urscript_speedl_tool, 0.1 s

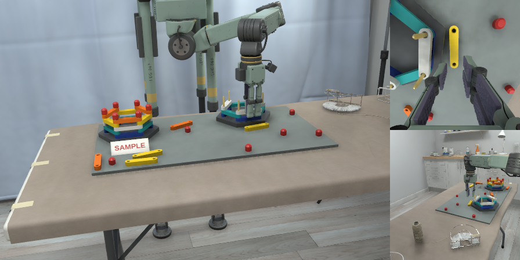R 160 390 1189, 0 100 1, 35 1 -94, 27. Base. Camera 470, -2 36 93, 100 4 0

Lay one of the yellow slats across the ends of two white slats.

speedl(in_tool([0.003, -0.001, 0.052, 0.00, 0.00, 0.00]), a=5)
rq_move(197)
set_base([0.000, 0.000, 0.00])
